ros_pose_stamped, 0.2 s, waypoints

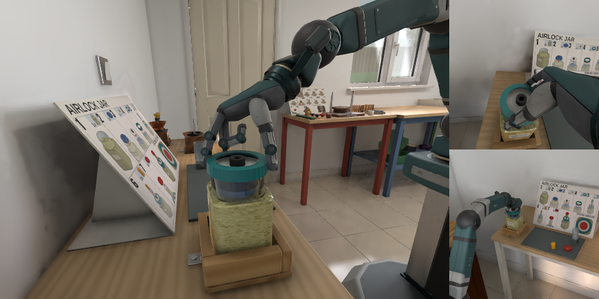R 764 161 162, 22 48 -85, 91 -42 -1, 61, tips 16 -6 125, 16 96 126, 6 45 63. Camera 827 453 267, -15 -95 -28, -99 17 -4
pose: {position: {x: 0.7636, y: 0.1607, z: 0.1623}, orientation: {x: -0.812, y: -0.515, z: -0.230, w: 0.150}}
gripper: {position: 0.0615}
thumb: {thumb_x: 0.0157, thumb_y: -0.0060, thumb_z: 0.1246}
index: {index_x: 0.0156, index_y: 0.0959, index_z: 0.1258}
middle: {middle_x: 0.0064, middle_y: 0.0450, middle_z: 0.0631}

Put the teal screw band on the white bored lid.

pose: {position: {x: 0.7636, y: 0.1606, z: 0.1622}, orientation: {x: -0.815, y: -0.463, z: -0.302, w: 0.170}}
gripper: {position: 0.0461}
thumb: {thumb_x: 0.0152, thumb_y: 0.0061, thumb_z: 0.1266}
index: {index_x: 0.0159, index_y: 0.0832, index_z: 0.1274}
middle: {middle_x: 0.0064, middle_y: 0.0443, middle_z: 0.0636}
